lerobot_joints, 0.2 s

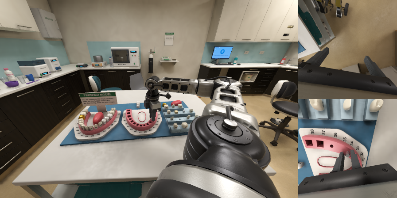R joints 90 98 -92 110 -91 88 139, 315 -480 919, 0 0 -100, -79 61 0, 20. L joints -15 139 40 85 138 -105 26, 377 298 1241, 0 0 -100, 0 100 0, 110. Torso joints 383. Base. Head -58 28. Camera 88 -77 1285, 47 -75 -47, -85 -53 0
{"right_j1.pos": 90.4, "right_j2.pos": 97.9, "right_j3.pos": -92.2, "right_j4.pos": 109.7, "right_j5.pos": -90.7, "right_j6.pos": 88.4, "right_j7.pos": 139.3, "right_grip.pos": 18, "left_j1.pos": -15.0, "left_j2.pos": 139.2, "left_j3.pos": 39.6, "left_j4.pos": 85.1, "left_j5.pos": 137.5, "left_j6.pos": -105.3, "left_j7.pos": 26.3, "left_grip.pos": 100, "t1.pos": 383.2, "forward.pos": 0.0, "left.pos": 0.0, "turn_left.pos": 0.0, "pan.pos": -58.1, "tilt.pos": 28.0}

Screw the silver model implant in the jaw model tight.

{"right_j1.pos": 88.6, "right_j2.pos": 97.9, "right_j3.pos": -90.5, "right_j4.pos": 109.8, "right_j5.pos": -90.5, "right_j6.pos": 88.1, "right_j7.pos": 110.8, "right_grip.pos": 18, "left_j1.pos": -14.9, "left_j2.pos": 139.2, "left_j3.pos": 39.6, "left_j4.pos": 85.2, "left_j5.pos": 137.5, "left_j6.pos": -105.3, "left_j7.pos": 26.3, "left_grip.pos": 100, "t1.pos": 383.2, "forward.pos": -0.2, "left.pos": 0.0, "turn_left.pos": 0.0, "pan.pos": -58.0, "tilt.pos": 28.0}
